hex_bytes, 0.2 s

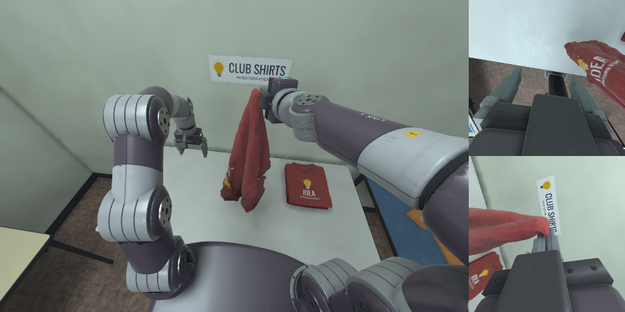R 86 256 448, -20 31 93, 2 -95 32, 6. L -174 558 490, 0 100 0, 99 0 -15, 94. Base. Camera 1096, 0 77 64, 100 0 0

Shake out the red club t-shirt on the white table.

8128C17C6800800800F50800800800800800800000800800800
